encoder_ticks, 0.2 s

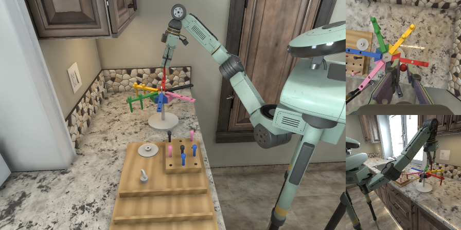R joints 36 119 -57 50 103 -116 -14, 795 -23 310, 21 22 -95, 69 -73 -2, 16. Torso joints 601. Base. Camera 146 832 654, 49 -70 -52, -82 -57 -2
2461,3402,1399,2621,3216,733,1887,16,601,0,0,2048

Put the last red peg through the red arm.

2444,3394,1371,2563,3186,752,1824,12,602,0,0,2048
